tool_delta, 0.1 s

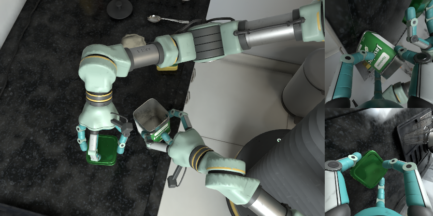R -165 801 227, -9 79 -61, -92 -31 -26, 63, tips 0 -53 146, 15 9 140, -37 30 146. L -8 807 289, -57 54 62, -82 -42 -39, 59, tips 0 48 146, 17 -10 141, -36 -25 146. Camera 880, -1 92 40, 100 1 0

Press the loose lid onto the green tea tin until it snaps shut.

R523502459512508482485t500523497i499499500m515471493 L502498502500500500485t500478496i498501500m521521493
